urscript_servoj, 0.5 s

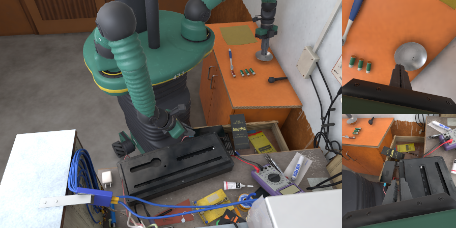R joints 14 41 10 136 87 33 3, 370 -51 96, 10 63 -77, 99 -11 4, 11. L joints 83 56 -8 94 38 39 -131, 136 650 32, 27 -5 -96, 19 98 0, 1. Torso joints 650. Base. Camera 827 -453 942, -53 36 -77, 56 83 0
servoj([0.2428, 0.7126, 0.1732, 2.3709, 1.5174, 0.5808, 0.0537]) # right
rq_move(228) # right
servoj([1.4503, 0.9788, -0.1477, 1.6443, 0.6670, 0.6741, -2.2828]) # left
rq_move(253) # left
set_torso([0.650])
set_base([0.000, 0.000, 0.0000])

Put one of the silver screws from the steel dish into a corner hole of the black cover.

servoj([0.1024, 0.6403, 0.0582, 2.1236, 1.1442, 0.6132, 0.6173]) # right
servoj([1.4967, 0.6597, 0.0987, 2.1220, 1.0251, 0.4834, -2.3266]) # left
rq_move(255) # left
set_base([0.000, 0.000, 0.0003])
